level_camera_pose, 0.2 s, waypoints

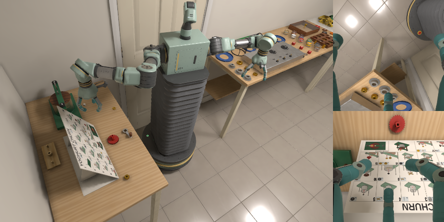R -328 810 753, 0 100 0, 3 0 -100, 60, tips 0 -38 147, 33 19 147, -33 19 147. L 649 827 1149, 0 100 -1, -94 0 -35, 142, tips 0 82 147, 71 -41 147, -71 -41 147. Base. Camera 1113, 5 73 68, 100 -7 0
R418703438500600500503500400060t500500500i500500500m500500500 L662707537500600499406500465142t500500500i500500500m500500500 B500500500

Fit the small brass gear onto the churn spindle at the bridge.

R423708431500600500515500401059t500501500m501500500 L662707537500600500406500465142
